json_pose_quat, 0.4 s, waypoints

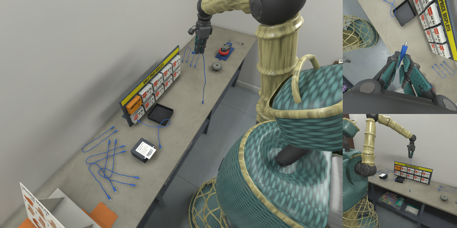R 556 -494 1328, 4 3 -100, 67 -75 1, 10. Base. Camera 228 337 1912, 33 -49 -81, -86 -51 -4
{"arm": {"position": [0.556, -0.494, 1.328], "rotation": [0.005, -0.934, -0.356, -0.025], "gripper": 0.010}, "base": [0.000, 0.000, 0.000]}

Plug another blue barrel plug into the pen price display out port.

{"arm": {"position": [0.610, -0.410, 1.213], "rotation": [0.005, -0.973, -0.228, -0.025], "gripper": 0.000}}
